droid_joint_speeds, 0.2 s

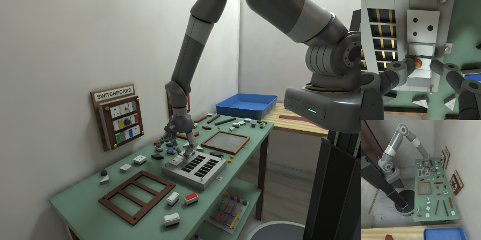R joints -6 49 -26 109 30 37 -18, 547 -132 888, -1 1 -100, 79 -62 -1, 22, tips 0 -21 174, 30 124 158, 0 25 179, -30 124 157. Torso joints 870. Base. Camera 532 602 1291, 2 -94 -33, -100 0 -8

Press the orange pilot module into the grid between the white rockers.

[0.00, 0.00, 0.00, 0.00, 0.00, 0.00, 0.00, 0.96, 0.000, 0.070, -0.028, 0.000, -0.030, 0.026, 0.000, -0.105, -0.055, 0.000, -0.025, 0.025, -0.001, 0.000, 0.000, 0.00]
